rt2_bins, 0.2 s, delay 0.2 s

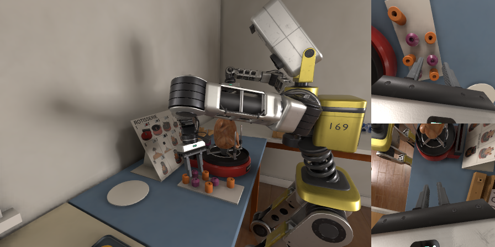R 396 -331 290, -18 46 -87, 93 37 0, 20. L 369 205 75, -19 8 -98, 40 92 0, 48. Base. Camera 63 768 435, 51 -83 -24, -86 -51 -3

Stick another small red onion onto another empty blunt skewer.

0 128 128 128 128 128 128 209 128 128 110 128 128 128 145 128 128 128
